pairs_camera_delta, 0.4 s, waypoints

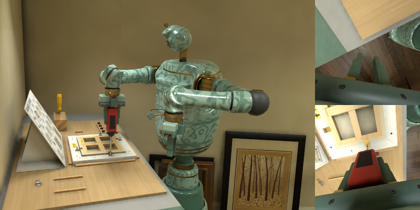R -207 74 1314, -6 97 22, 93 -2 36, 42. L 51 174 1086, -5 97 22, 34 -19 92, 24. Base. Camera 1450, 5 -97 -22

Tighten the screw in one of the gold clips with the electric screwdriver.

R: position x=-1 y=+9 z=+2 rotation rx=-0.1 ry=+0.1 rz=-0.3 grip=-10 | L: position x=-1 y=+1 z=-1 rotation rx=+0.0 ry=+0.0 rz=-0.1 | base forward=+0 left=+0 turn_left=+0.0
